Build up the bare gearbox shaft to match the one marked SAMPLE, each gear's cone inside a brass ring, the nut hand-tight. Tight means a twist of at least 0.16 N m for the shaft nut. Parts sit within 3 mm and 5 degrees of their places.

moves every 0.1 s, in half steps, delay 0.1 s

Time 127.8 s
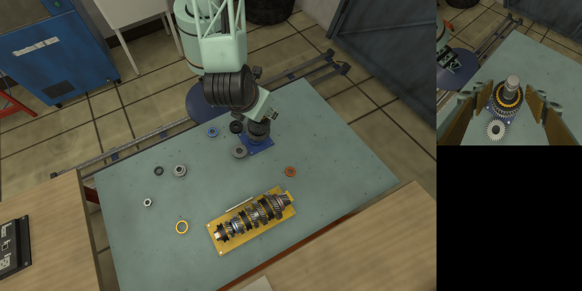C563 R527661366533585542579500438079e489495401

hold
R493500492
R480502479500502500500
R467514464500508500500
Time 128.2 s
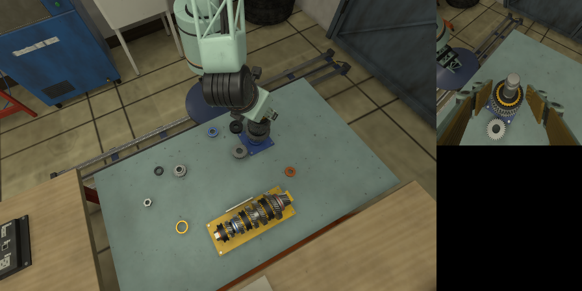C563 R525661364533585541578500438079e488495400

R456536453500514500500
R454558455500516500500
R459578467500518500500
R466588477498518500513
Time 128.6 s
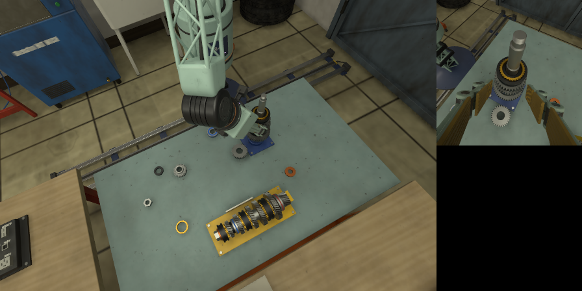C563 R515675354539584538570501428079e480505390

R468592480496516500500
R471588484496516502500
R473582486496514502500
R479568490496510502500
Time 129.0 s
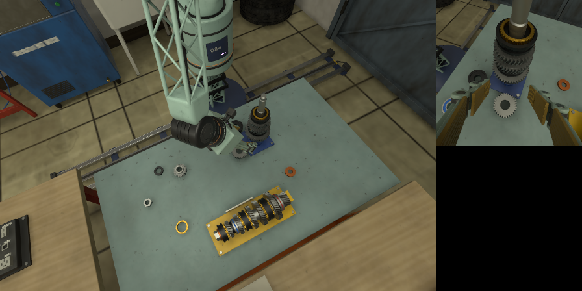C563 R510692351542584534563500422092e474518380

R487548493496506502500
R496528498
R500512500498502502500
hold
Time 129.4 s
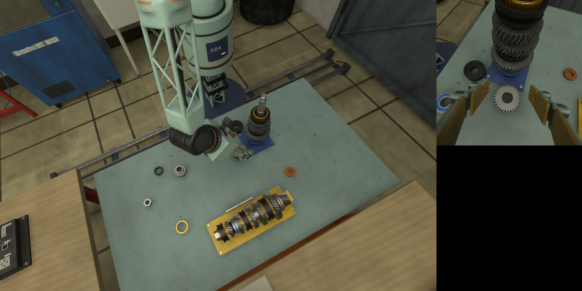C563 R508699350543584532560500420092e472523377

hold
hold
R500520500
R500542500
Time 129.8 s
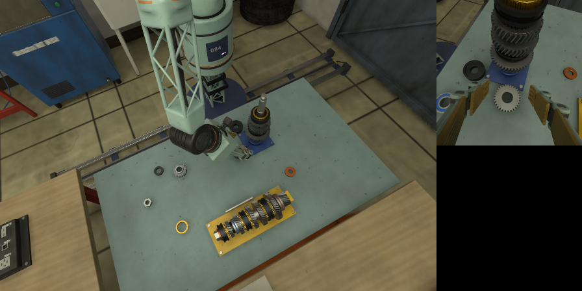C563 R508702350542585532560500420092e472524376

R500550500
R500542500
R500532500
R500522500
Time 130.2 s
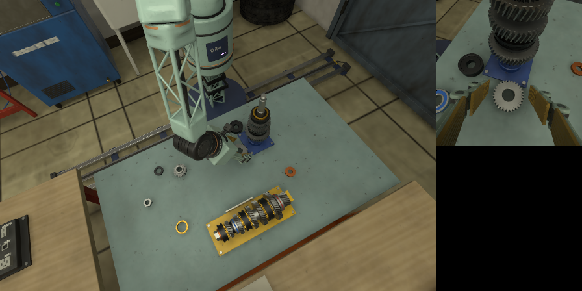C563 R508711350543584533560500420092e472531372

R500510500
hold
hold
R500500500498500500468
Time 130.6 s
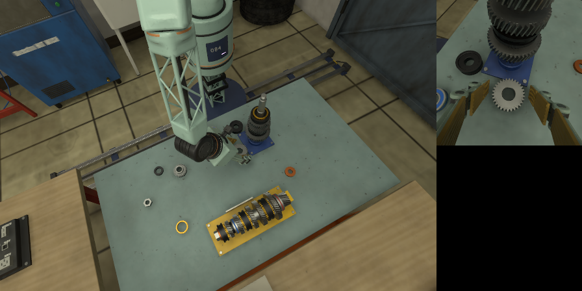C563 R508711350543585532560500420092e472532371

hold
hold
hold
hold
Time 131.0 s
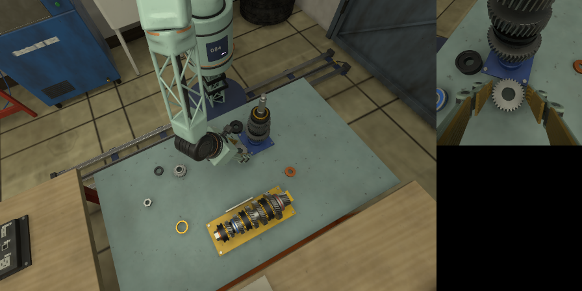C563 R508712350543585532560500420071e472532371

hold
hold
hold
R500478500
R498452498
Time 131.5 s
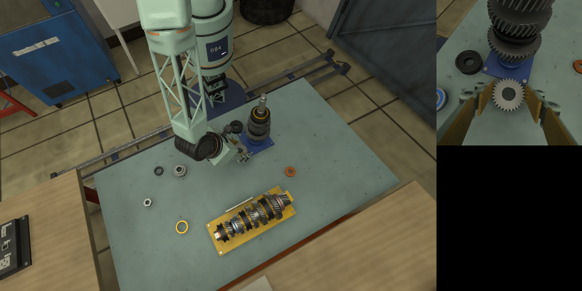C563 R508711350543585532560500420071e472531372

R494422496
R491402493
R487392489502500500500
R483392485502502500500
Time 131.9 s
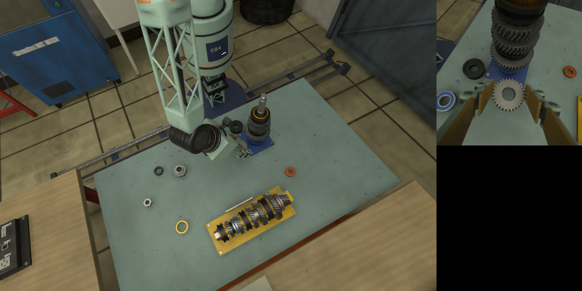C563 R506691348542585530560499420071e471516381

R487394489
R496392496504502498500
R506394504
R515394511502502500500
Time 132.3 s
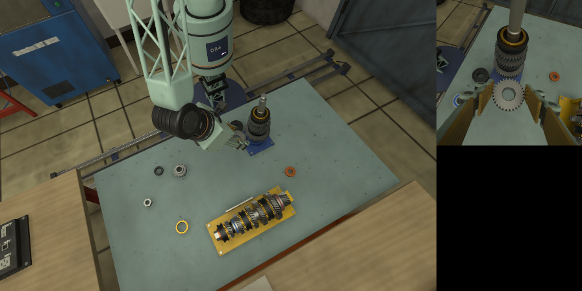C563 R505667347543585530558500419071e471501393

R519394515
R519394517502502498500
R517396513
R519396513504502498500
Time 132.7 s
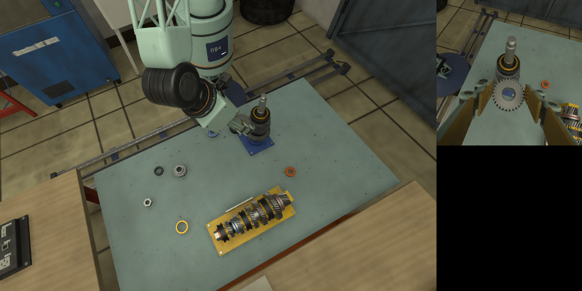C563 R509644351543586528556499417071e473487408

R525404518504502498500
R534420527502502498500
R549448540502504498500
R560474552
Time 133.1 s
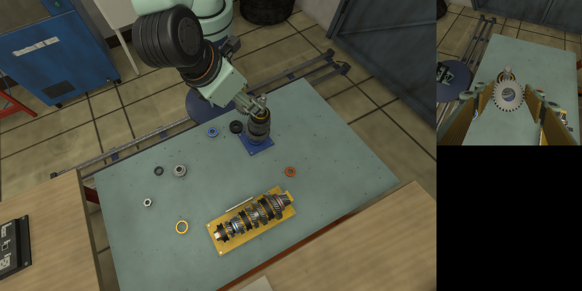C563 R517627357544585528554500416070e477477422

R556498548502502498500
R543510537
R526518520
R513520509
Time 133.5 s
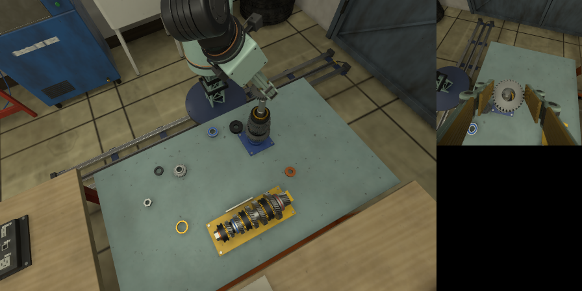C563 R526628365544585528553500415070e481474426

R504512502
hold
hold
hold
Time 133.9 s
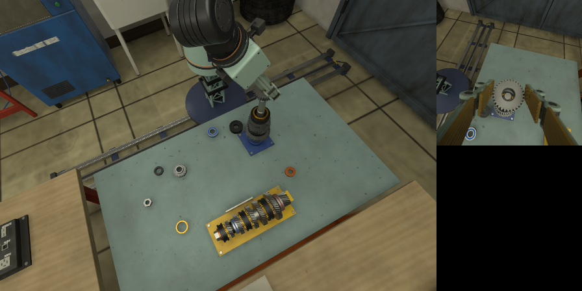C563 R527631366545585528553500415070e481475425

R500516502
R502536502
R502556500
R500564498
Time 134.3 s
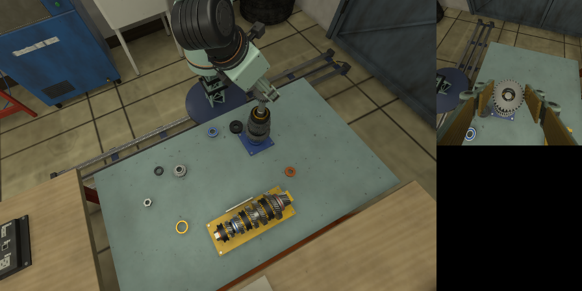C563 R528638366545585529553500415070e482478420

R498562498
R498552500
R498540502
R500530500
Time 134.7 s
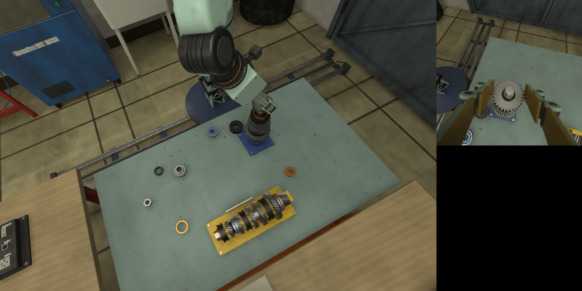C563 R527651366545584529553500415070e483484412

R500528500
R500528500
R500524500
R500516500
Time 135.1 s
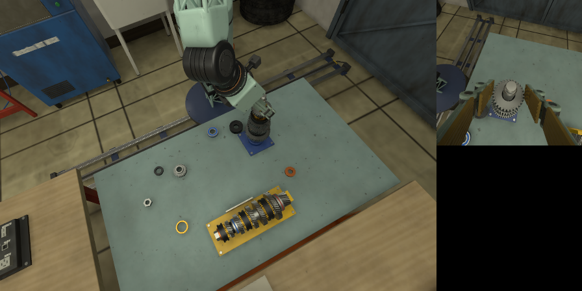C563 R527657366545585528553500415070e483488408

R500510500
hold
hold
R500504500500500500523
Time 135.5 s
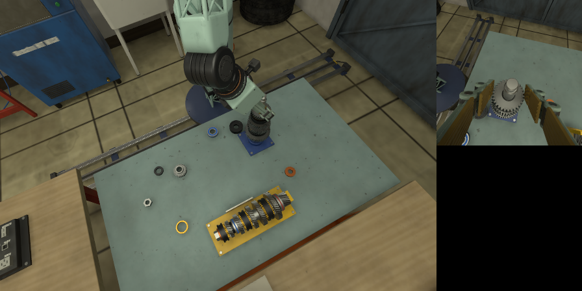C563 R527658366545585528553500415070e483488407

hold
hold
hold
hold
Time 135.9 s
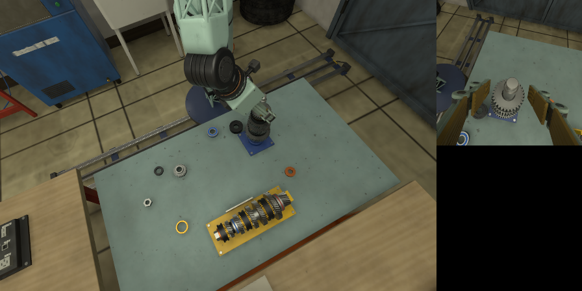C563 R527659366545585528553500415094e483488407

hold
R492498495
R475496484500502500500
R452502476500504500500
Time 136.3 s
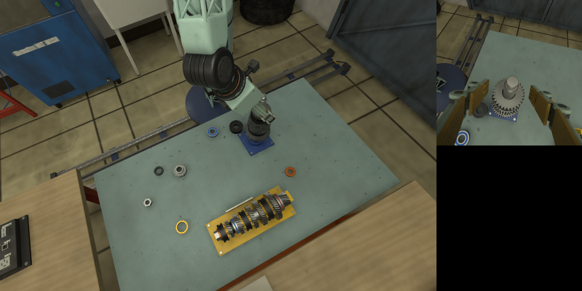C563 R524658364545585528552500415094e482489407

R432518473500508500500
R420536482500510500500
R417550496500508500500
R423558514500506502480
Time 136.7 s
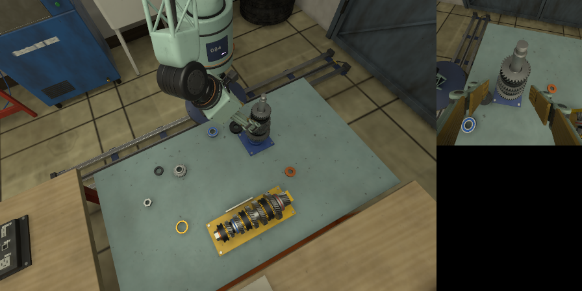C563 R507667361548584525547500412094e470493401

R426562528
R433562535
R437566537
R439570537498500504500
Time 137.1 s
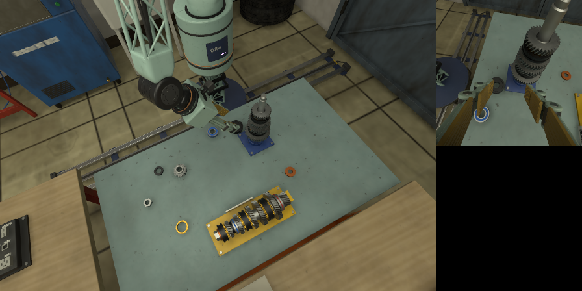C563 R492681368549584524546499411074e459501395

R439568539
R441566539500500504500
R446564534
R460556525500500504500
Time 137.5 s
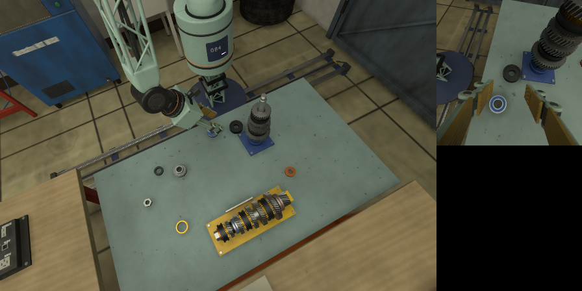C563 R479696376549584524545499411074e447510389

R479544516
R492528507
hold
R500500500
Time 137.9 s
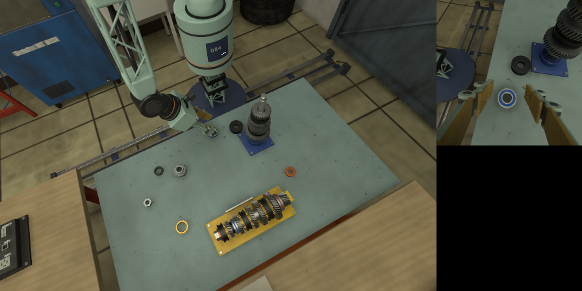C563 R478700377548584524545500411074e444515386

hold
hold
R500522500
R500542500
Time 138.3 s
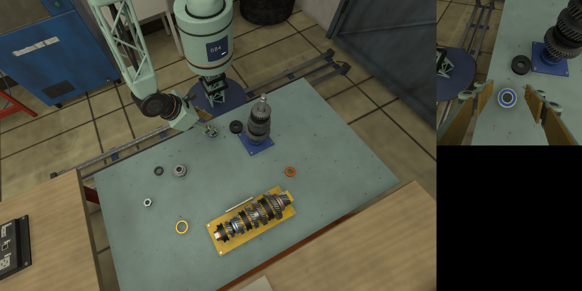C563 R478704377547585524546500411074e444516385

R502550498
R500542500
R500532500
R500522500
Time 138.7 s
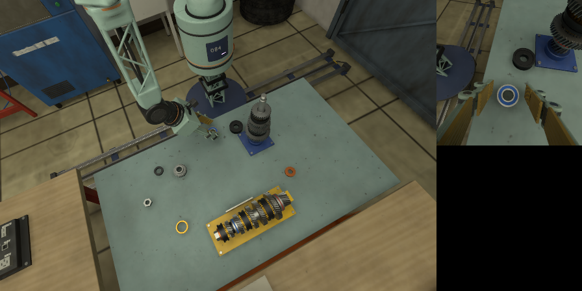C563 R478712377548584525546500411074e443525379

R500510500
hold
R500500500
R500500500500500500468
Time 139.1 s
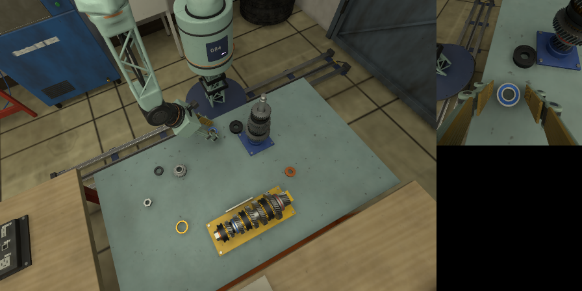C563 R478713377547585524545500411074e443525378

hold
hold
hold
hold
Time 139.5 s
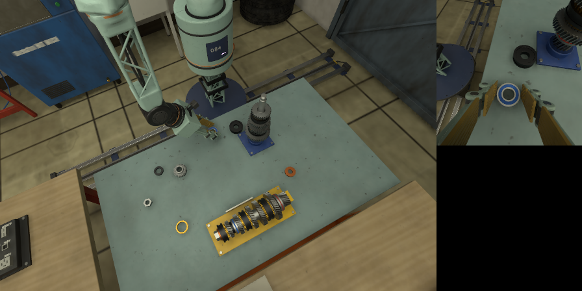C563 R478713377548585524545500411053e443526378

hold
hold
hold
R500478500
R502452498
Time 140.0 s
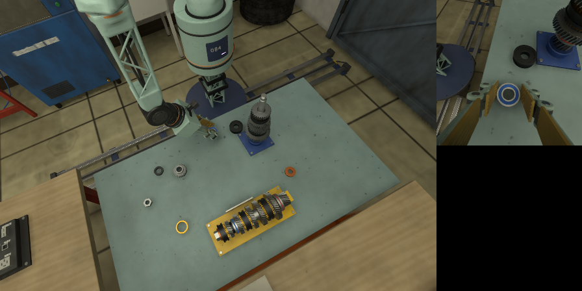C563 R478712377548584524545500411053e443524379

R506422498
R514406497
R526396496502502500500
R535400491
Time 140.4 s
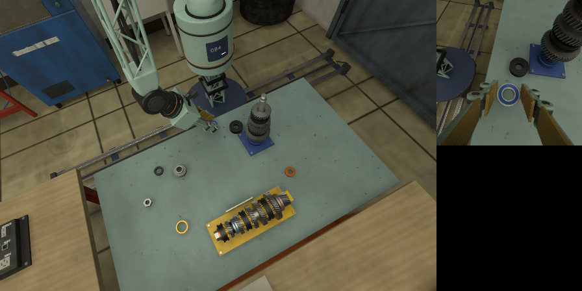C563 R481692376547586522544499410053e448507391

R543402489
R547404488502502496500
R549404488
R547404488502502496500
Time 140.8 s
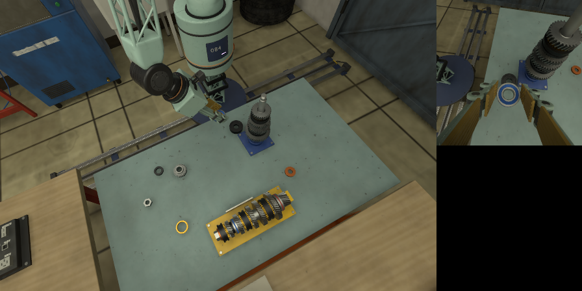C563 R491670374547586522543500410053e458491405

R543404489502504496500
R541402489
R541400489502502496500
R543402489
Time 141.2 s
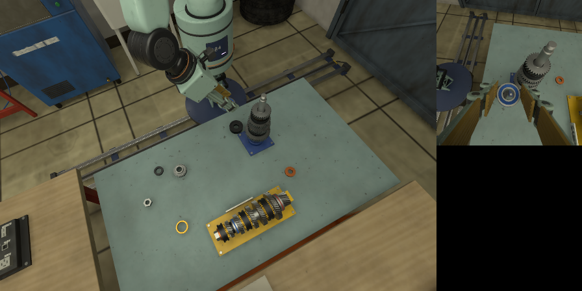C563 R501646371547586521541500409053e466478420

R549406486502502496500
R557414486502504496500
R573436482502504496500
R585460479
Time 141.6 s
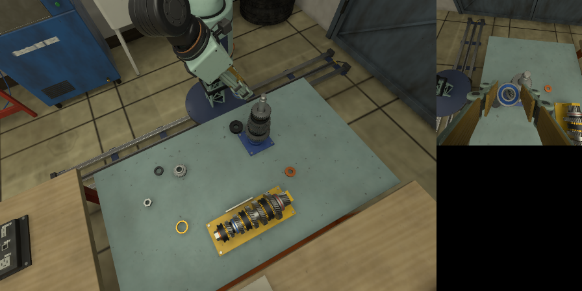C563 R513631369547586520539500408053e473471431

R579486482502502496500
R561504487500504496500
R535518491
R518520495
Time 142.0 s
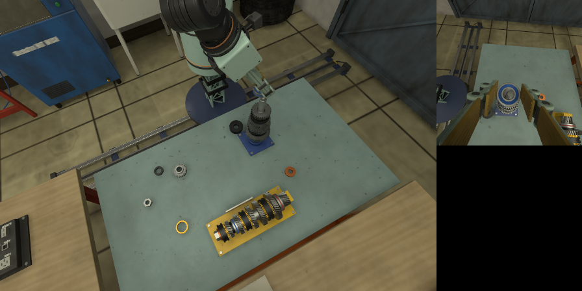C563 R527630366548586520538501408053e480472429

hold
R500504498
R498502500
R500502500
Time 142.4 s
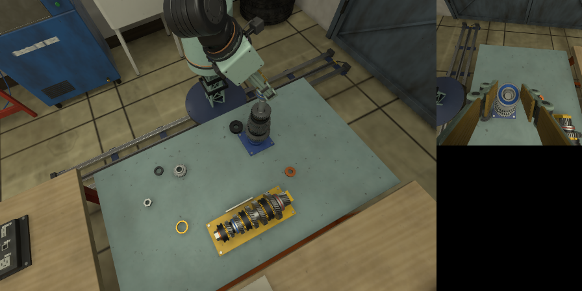C563 R527632366549585520537500407053e480473428

hold
hold
R500512500
R500528500
R500548500
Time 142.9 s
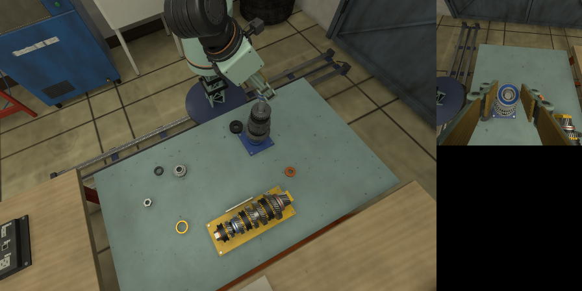C563 R527635366549585520537500407053e480474426

R500556500
R500558498
R500556500
R500546500
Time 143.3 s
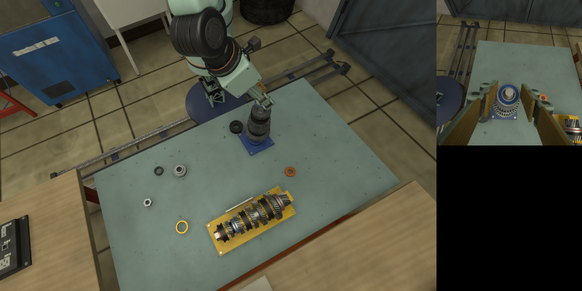C563 R527646366549585520538500407053e481480417

R500532500
R500522500
R500514500
R500506500
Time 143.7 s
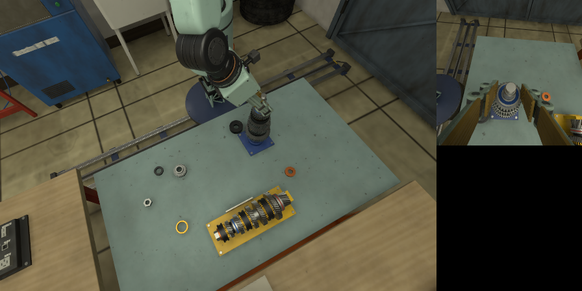C563 R527653366549585520538500407053e481483413

hold
hold
R500502500500500500523
hold
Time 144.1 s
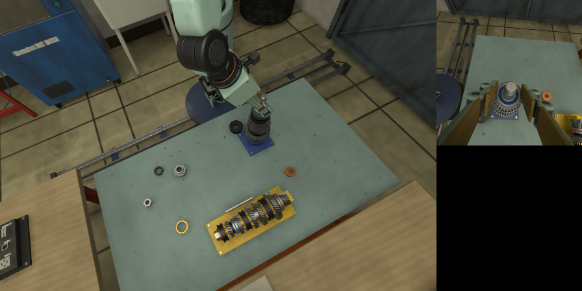C563 R527654366549585520537500407053e481483413

hold
hold
hold
hold
